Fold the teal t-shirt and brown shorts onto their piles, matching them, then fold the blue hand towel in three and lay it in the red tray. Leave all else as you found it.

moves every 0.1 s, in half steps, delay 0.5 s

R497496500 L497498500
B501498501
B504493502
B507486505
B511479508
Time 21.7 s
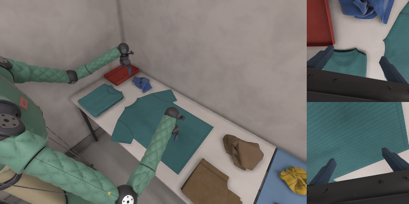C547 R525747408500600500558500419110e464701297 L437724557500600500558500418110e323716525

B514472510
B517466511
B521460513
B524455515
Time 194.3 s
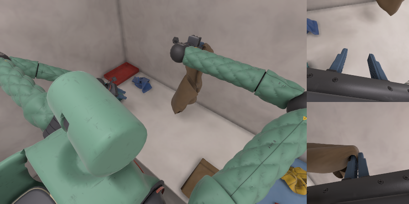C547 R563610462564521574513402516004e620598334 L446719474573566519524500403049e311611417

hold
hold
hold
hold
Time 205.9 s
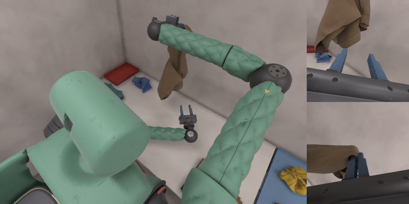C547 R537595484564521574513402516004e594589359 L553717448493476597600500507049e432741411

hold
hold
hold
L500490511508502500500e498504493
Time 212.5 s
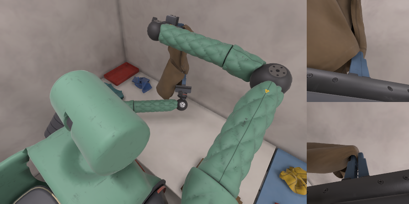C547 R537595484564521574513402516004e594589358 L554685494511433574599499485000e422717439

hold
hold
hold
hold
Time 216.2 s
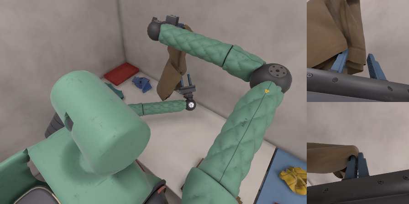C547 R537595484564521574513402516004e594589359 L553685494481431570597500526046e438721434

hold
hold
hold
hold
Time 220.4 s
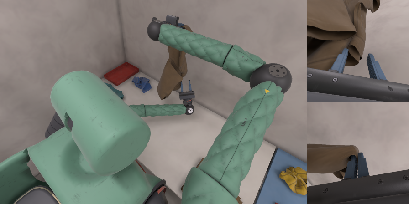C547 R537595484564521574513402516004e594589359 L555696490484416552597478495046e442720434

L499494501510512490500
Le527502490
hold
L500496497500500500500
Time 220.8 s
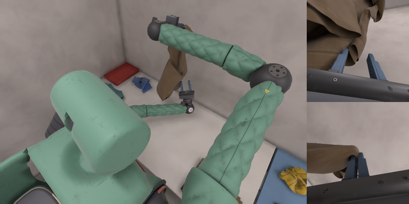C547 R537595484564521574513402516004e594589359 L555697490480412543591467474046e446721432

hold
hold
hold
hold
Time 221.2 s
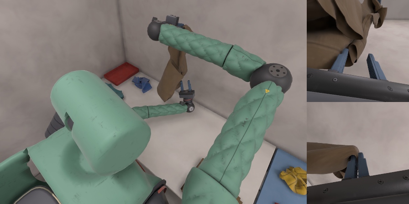C547 R537595484564521574513402516004e594589359 L555697491478411539585463463046e449723429

hold
hold
hold
hold
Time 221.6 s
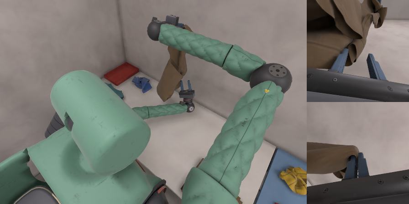C547 R537595484564521574513402516004e594589359 L555697491478411539585463463046e449723429

hold
hold
hold
hold
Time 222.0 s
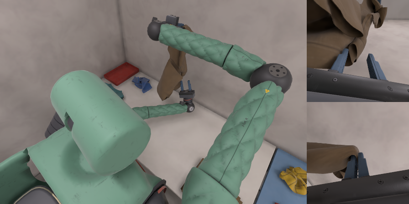C547 R537595484564521574513402516004e594589359 L555697491478411539585463463046e449723429

hold
hold
hold
hold
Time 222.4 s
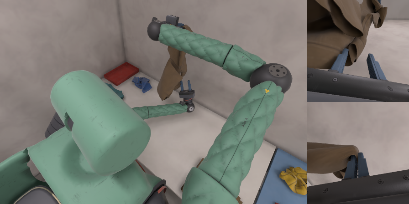C547 R537595484564521574513402516004e594589359 L555697491478411539585463463046e449723429

hold
hold
hold
hold
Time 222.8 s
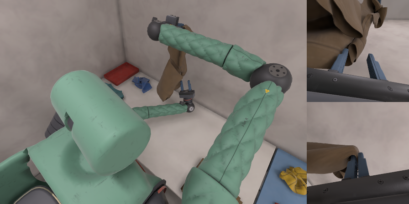C547 R537595484564521574513402516004e594589359 L555697491478411539585463463046e449723429

hold
hold
hold
hold
hold
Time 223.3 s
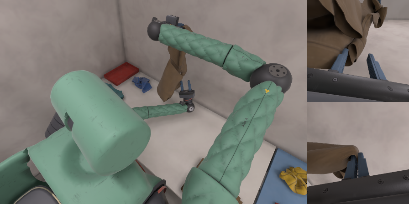C547 R537595484564521574513402516004e594589359 L555697491478411539585463463046e449723429

hold
hold
hold
hold
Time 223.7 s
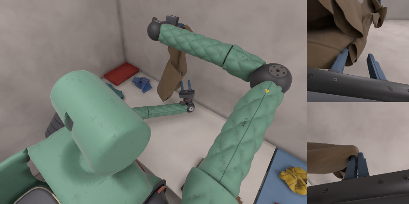C547 R537595484564521574513402516004e594589359 L555697491478411539585463463046e449723429

hold
hold
hold
hold
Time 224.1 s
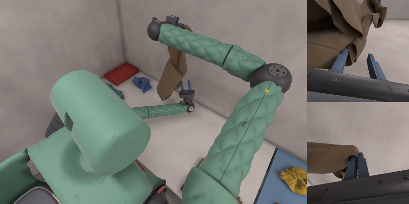C547 R537595484564521574513402516004e594589359 L555697491478411539585463463046e449723429

hold
hold
hold
hold
hold
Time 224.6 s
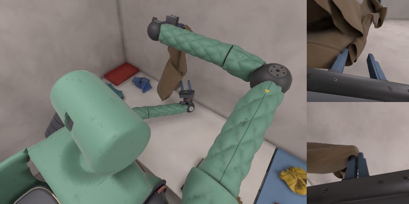C547 R537595484564521574513402516004e594589359 L555697491478411539585463463046e449723429

hold
hold
hold
hold
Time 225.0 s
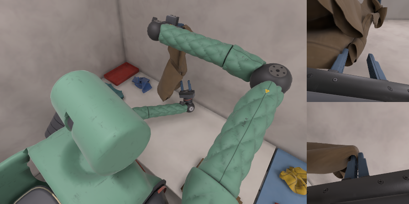C547 R537595484564521574513402516004e594589359 L555697491478411539585463463046e449723429

hold
hold
hold
hold
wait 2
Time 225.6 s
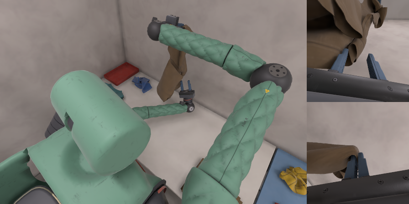C547 R537595484564521574513402516004e594589359 L555697491478411539585463463046e449723429

hold
hold
hold
hold
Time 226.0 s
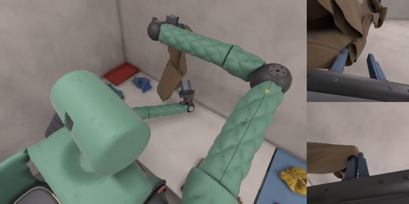C547 R537595484564521574513402516004e594589359 L555697491478411539585463463046e449723429

hold
L493496502
L486494509500500500505
L482490516
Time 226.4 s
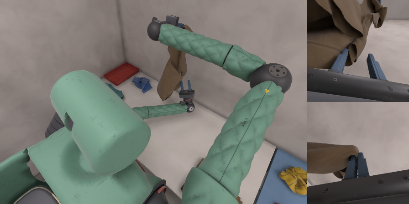C547 R537595484564521574513402516004e594589359 L555697491478411539585463463046e449723429

L480484517500500500506
L486474514
L492466509
L496462504
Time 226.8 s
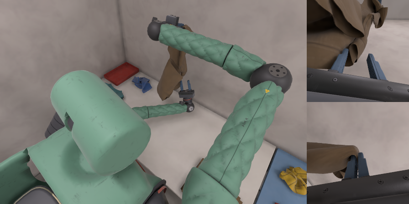C547 R537595484564521574513402516004e594589359 L554697492478411539585463463046e448723429

L497462503e510484513
L499460501
L499460501
L499470499
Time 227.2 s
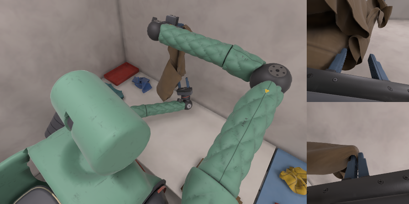C547 R536595484564521574513402516004e594589359 L551693496478411539585463463052e445722431

L499478499
L499488499
hold
hold
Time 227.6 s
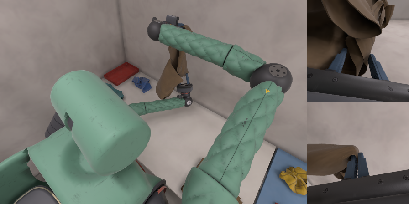C547 R537595484564521574513402516004e594589358 L550686497478411539585463463052e443720434

hold
hold
hold
hold
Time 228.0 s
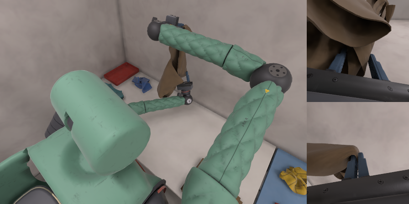C547 R537595484564521574513402516004e594589359 L550682498478411539585463463052e442719434

hold
hold
hold
hold
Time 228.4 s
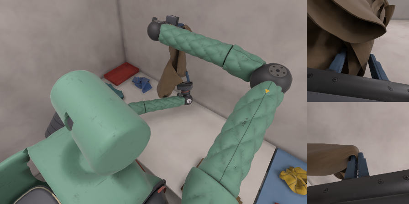C547 R537595484564521574513402516004e594589359 L550682498478411539585463463052e442719434

hold
hold
hold
hold
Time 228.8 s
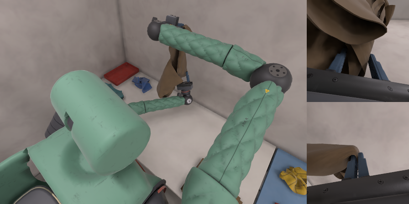C547 R537595484564521574513402516004e594589359 L550682498478411539585463463052e442719434

hold
hold
L501496496501500501490
L501496496501500501490
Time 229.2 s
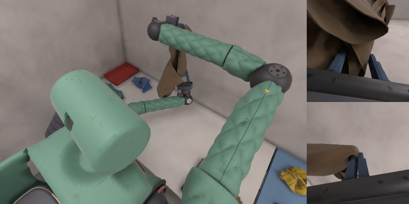C547 R537595484564521574513402516004e594589359 L550682498478411539585463463052e442719434

L499496496500500500490
L499496496501500499492
hold
L501494496500500500500
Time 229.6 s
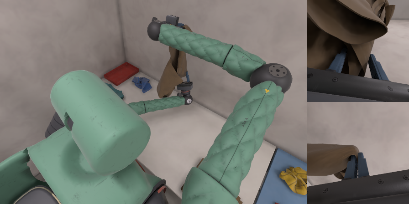C547 R537595484564521574513402516004e594589359 L550682498478411539585463463052e442719434

L500496497
hold
L500496497500500500490
L501496496500500500490
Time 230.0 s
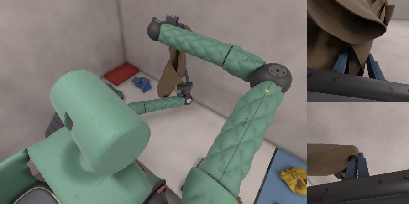C547 R537595484564521574513402516004e594589359 L550682498478410538585463463040e442719434

L500496494500500500493
hold
L500496497
hold
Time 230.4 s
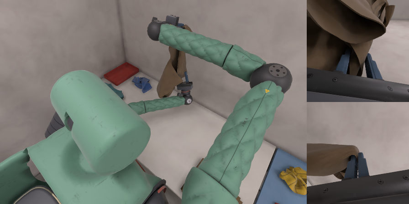C547 R537595484564521574513402516004e594589359 L550682498478411539585463463025e442719434

hold
L499496496500500500491
L499496496500500500491
L501496496500500500495
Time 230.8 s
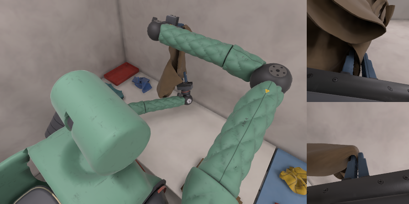C547 R537595484564521574513402516004e594589359 L550682498478411539585463463017e442719434

L501496496
hold
hold
hold
hold
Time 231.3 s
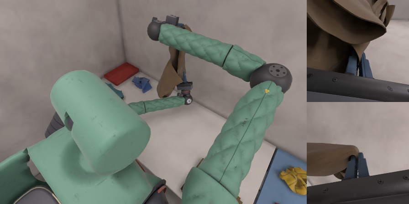C547 R537595484564521574513402516004e594589359 L550682498478411539585463463007e442719434

hold
hold
hold
hold
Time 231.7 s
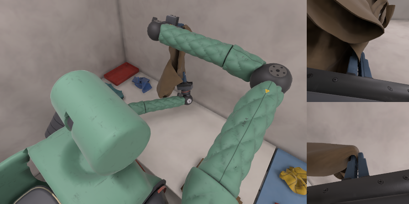C547 R537595484564521574513402516004e594589359 L550682498478411539585463463004e442719434

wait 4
R499496496 L501494493494504497500
R499496499 L504490487489508495500
R497496500 L505488480481512490500e514512486
R496498501 L507488479476514488500e514514483
R494498503 L507488479474514486500
R494498503 L505488477474514486500
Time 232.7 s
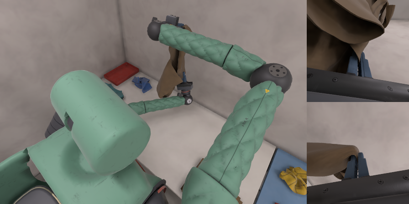C547 R537595484564521574513402516004e594589359 L550682498478411540585462463004e442719434

R494498503 L505486477474516486500
R494498503 L504486479474516486500
R494496503 L504488479474516486500e511516480
R494496503 L504488479474514486500e512514481
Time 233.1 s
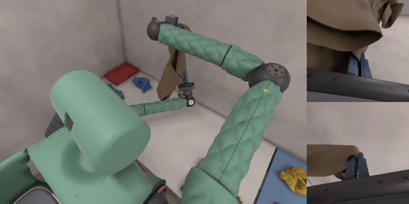C547 R536596486564521574513402516004e593589359 L551681495476420555578450462004e442722432

R494498503 L502488477474516486500
R494498503 L502486477474516486500
R494498503 L501486479474514486500
R494498503 L501486479474514486500
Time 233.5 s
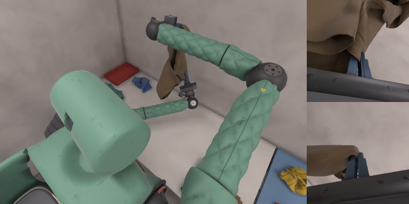C547 R535596487564521574513402516004e592590361 L552679491476436573568435465004e442727426

R494498503 L500484477476516488500e511510483
R493496504 L500486477474516486500e510510484
R492496506 L500486477474516486500
R490498504e492508509 L501486476474514486500
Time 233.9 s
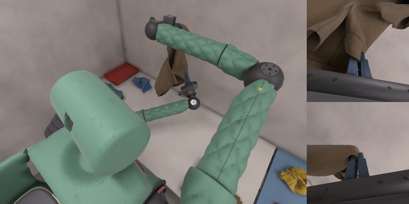C547 R533596489564521574513402516004e590590362 L552676487480454586557422472004e442732421

R492498503e492508509 L500484477474514486500
R494496503e490510510 L497484477474516486500
R494498503e490512510 L495486479474516486500
R493498504 L494486480474514486500
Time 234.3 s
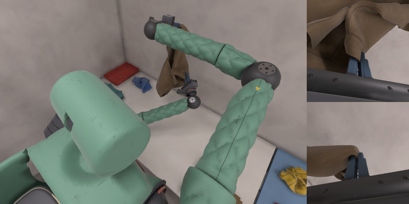C547 R532597491564521574513402516004e589590363 L553674482487474596546413483004e443735416

R492498506 L494486480474514486500
R492498506 L493486482474516486500
R492498506 L491486480473516488500
R493498504 L491486480473516488500
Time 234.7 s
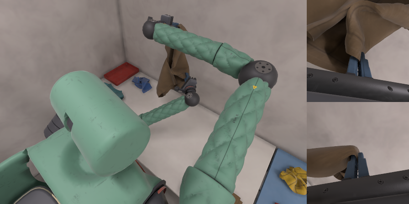C547 R530597493564521574513402516004e587590365 L552672478497494600535406496004e446738411

R493498504 L491486480474514486500e517500488
R493498504 L491486480474514486500
R492498506 L490486482474516486500
R492498506 L490488482474516486500e538510467
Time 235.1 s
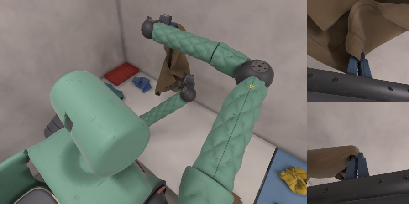C547 R529598495564521574513402516004e584590366 L550670475509514599526404511004e449740407

R493496504 L493488485479510490500e546510458
R496496501 L496490487486506495500e539506463
L497492492494504497500e519502480
hold
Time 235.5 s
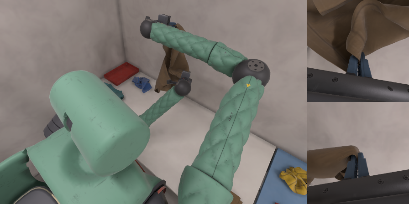C547 R527599497564521574513402516004e582591368 L548667471523532592519406528004e452741403

hold
hold
hold
hold
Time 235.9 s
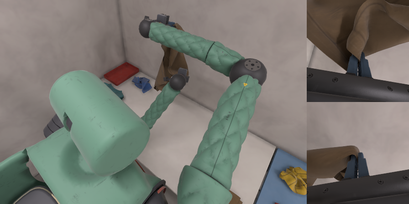C547 R526599499564521574513402516004e580591369 L547666469532542585515409539004e460743396

R500494494
hold
hold
hold
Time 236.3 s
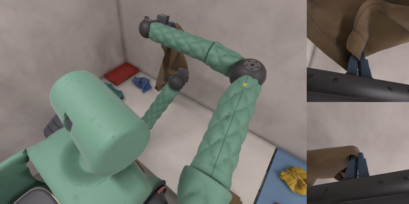C547 R526599499564521574513402516004e580591369 L547666469532542585515409539004e460743395

hold
hold
hold
hold
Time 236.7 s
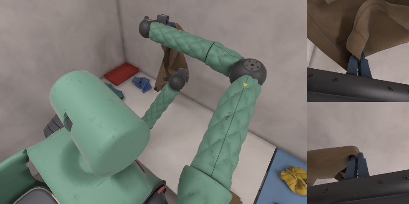C547 R526599499564521574513402516004e580591369 L547666469532542585515409539004e460743395

hold
hold
hold
hold
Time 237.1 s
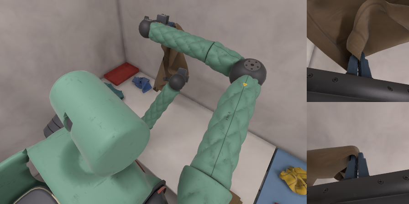C547 R526599499564521574513402516004e580591369 L547666469532542585515409539004e460743395

hold
hold
hold
hold
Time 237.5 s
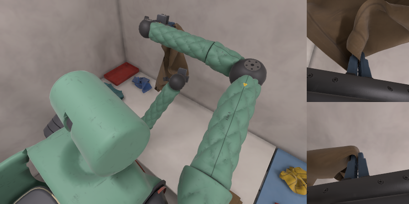C547 R526599499564521574513402516004e580591369 L547666469532542585515409539004e460743395

hold
hold
hold
hold
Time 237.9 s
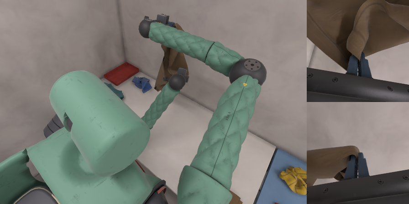C547 R526599499564521574513402516004e580591369 L547666469532542585515409539004e460743395

hold
hold
hold
R500494494501500501518
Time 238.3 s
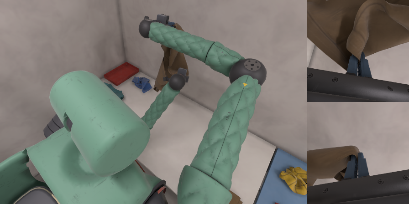C547 R526599499564521574513402516004e580591369 L547666469532542585515409539004e460743395

R500496494500500500500
hold
hold
R499496496501500501523
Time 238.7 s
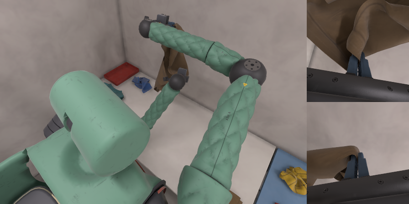C547 R526599499564521574513402516004e580591369 L547666469532542585515409539004e460743395

hold
R501496496
hold
hold
